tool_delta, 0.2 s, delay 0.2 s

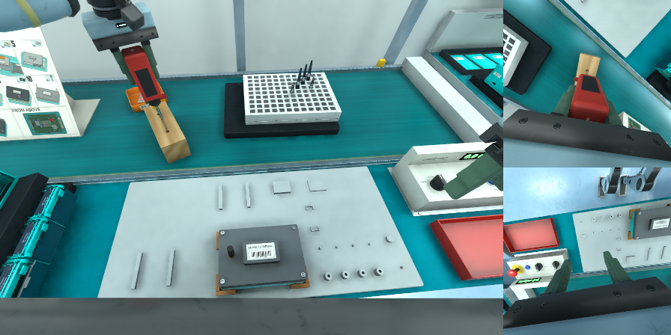R 294 240 147, 0 100 1, -99 1 -17, 59. L -239 273 448, 1 100 -1, -87 0 -49, 42. Base. Head 0 54. Camera 517, 0 81 58, 100 0 0

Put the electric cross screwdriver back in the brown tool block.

R500500500 L500500509500500500491 B500500500
